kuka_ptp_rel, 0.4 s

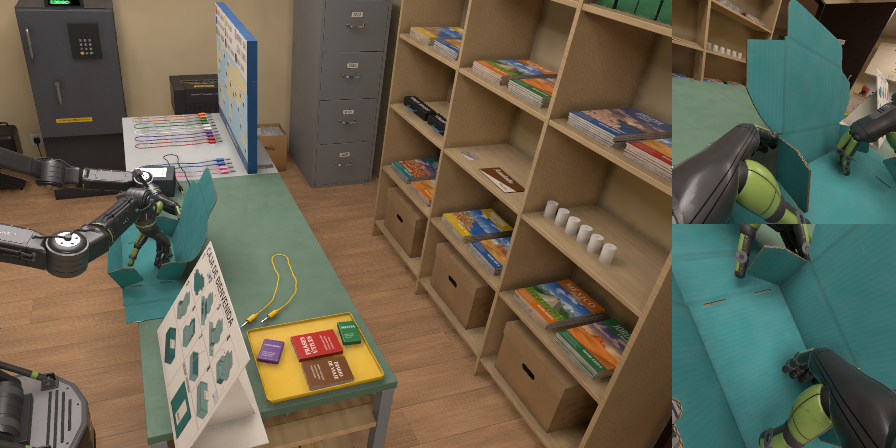R joints 76 21 -82 78 72 -81 28, 508 -65 889, -41 -22 -89, 78 42 -47, 80, tips 15 0 125, 21 95 125, 4 95 126, -12 95 122, -27 95 107. L joints 47 28 -42 53 119 -57 -22, 591 115 888, -24 -83 -51, -92 36 -15, 96, tips 15 12 123, 21 -107 124, 4 -106 125, -12 -107 121, -28 -103 103. Torso joints 429. Base. Camera 480 -1515 1899, 35 78 -52, 93 -36 7

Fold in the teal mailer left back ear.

R: GRIP(91.1)
R: SET_index({index_x 0.5, index_y -1.0, index_z -0.1})
R: SET_middle({middle_x 0.3, middle_y -0.2, middle_z -1.3})
L: PTP_REL {A1 -2.33, A2 -1.11, A3 3.51, A4 -1.03, A5 0.83, A6 -2.35, A7 -13.93}
L: SET_index({index_x -0.1, index_y 0.9, index_z 0.0})
